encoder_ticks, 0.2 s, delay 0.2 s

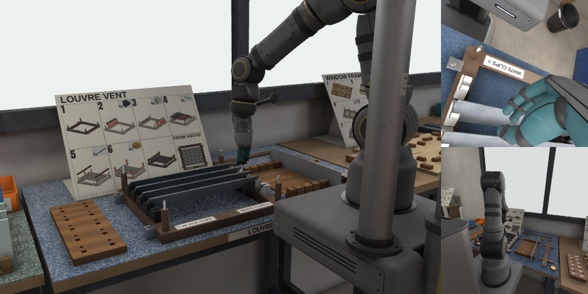R joints -20 4 4 123 12 50 -134, 368 141 123, 51 -15 -84, -71 48 -52, 12, tips 13 27 104, 20 52 105, 6 52 105. Torso joints 522. Base. Camera -467 687 421, 83 -49 -26, -51 -86 -1
1820,2097,2091,3451,2182,2616,518,12,13,27,104,20,52,105,6,52,105,522,0,0,2048

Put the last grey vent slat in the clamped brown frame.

2024,2182,1939,3367,2363,2767,406,12,13,27,104,20,52,105,6,52,105,522,0,0,2048
